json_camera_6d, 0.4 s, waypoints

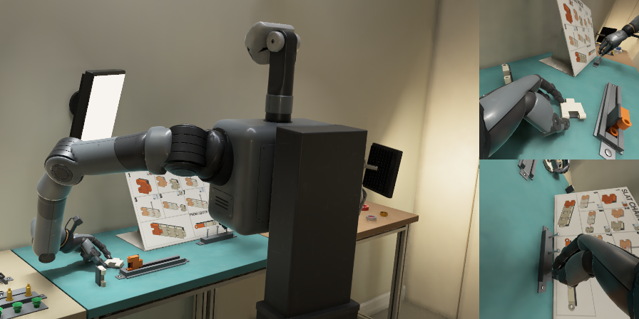R -44 234 2014, -11 84 54, -98 -2 -18, 0, tips 17 38 123, 24 53 124, 6 56 125, -13 41 60. L -410 310 1702, 66 73 17, 5 18 -98, 19, tips 17 -21 124, 25 -68 125, 6 -45 63, -13 -42 57. Camera 1504, 6 -98 -19
{"right": {"position": [-0.044, 0.234, 2.014], "rotation": [0.139, 0.549, -0.824, -0.984, -0.016, -0.176], "gripper": 0.000, "thumb": [0.017, 0.038, 0.123], "index": [0.024, 0.053, 0.124], "middle": [0.006, 0.056, 0.125], "ring": [-0.013, 0.041, 0.060]}, "left": {"position": [-0.410, 0.310, 1.702], "rotation": [0.746, -0.661, -0.085, 0.048, 0.181, -0.982], "gripper": 0.019, "thumb": [0.017, -0.021, 0.124], "index": [0.025, -0.068, 0.125], "middle": [0.006, -0.045, 0.063], "ring": [-0.013, -0.042, 0.057]}}

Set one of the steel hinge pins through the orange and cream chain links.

{"right": {"position": [-0.045, 0.233, 2.014], "rotation": [0.138, 0.546, -0.826, -0.984, -0.017, -0.176], "gripper": 0.000, "thumb": [0.017, 0.042, 0.122], "index": [0.024, 0.054, 0.124], "middle": [0.006, 0.051, 0.123], "ring": [-0.013, 0.041, 0.060]}, "left": {"position": [-0.409, 0.288, 1.698], "rotation": [0.746, -0.661, -0.086, 0.048, 0.183, -0.982], "gripper": 0.004, "thumb": [0.018, -0.033, 0.121], "index": [0.024, -0.057, 0.121], "middle": [0.006, -0.045, 0.063], "ring": [-0.013, -0.042, 0.057]}}
